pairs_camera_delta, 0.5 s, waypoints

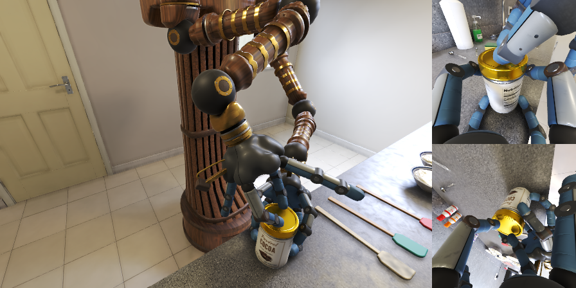R 136 142 423, 50 84 20, 43 -45 78, 30, tips 0 -25 178, 142 0 161, 0 24 178, -145 0 158. L 141 221 475, -42 66 -62, -72 -66 -21, 97, tips 0 61 179, 61 -4 178, 6 -56 178, -55 6 178. Camera 481, -1 -87 -49

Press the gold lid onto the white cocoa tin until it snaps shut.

R: position x=+0 y=+18 z=+11 rotation rx=+0.1 ry=+0.0 rz=+0.0 grip=+7 thumb thumb_x=+0 thumb_y=-3 thumb_z=+2 index index_x=+4 index_y=+0 index_z=-3 middle middle_x=+1 middle_y=+4 middle_z=+1 ring ring_x=+0 ring_y=+0 ring_z=+0 | L: position x=+0 y=+3 z=+2 rotation rx=-0.4 ry=-0.1 rz=+0.2 grip=-15 thumb thumb_x=+0 thumb_y=-14 thumb_z=-3 index index_x=-18 index_y=+4 index_z=-3 middle middle_x=-6 middle_y=+13 middle_z=-3 ring ring_x=+13 ring_y=-5 ring_z=-3
